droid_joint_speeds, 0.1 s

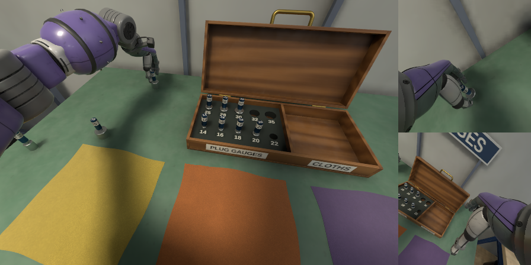R joints 45 119 29 102 -64 87 -156, 390 -352 403, 0 0 -100, 100 0 0, 96, tips 15 -12 123, 21 106 124, 4 106 125, -13 107 122. L joints 114 34 -77 51 69 -57 19, 741 281 53, 0 0 -100, -100 0 0, 42, tips 15 -18 124, 21 -76 126, 3 -75 125, -13 -76 122. Torso joints 359. Base. Head 9 49. Camera 184 12 385, 65 10 -75, 15 -99 0

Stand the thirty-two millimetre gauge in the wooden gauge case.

[0.00, 0.00, 0.00, 0.00, 0.00, 0.00, 0.00, 0.00, 0.000, 0.000, 0.000, 0.000, 0.000, 0.000, 0.000, 0.000, 0.000, 0.000, 0.000, 0.000, 0.00, 0.00, 0.00, 0.00, 0.00, 0.00, 0.00, 0.58, 0.001, -0.019, 0.000, 0.000, 0.022, -0.002, 0.005, 0.016, 0.000, 0.000, 0.020, 0.000, 0.000, 0.000, 0.000, 0.00, 0.00, 0.00]
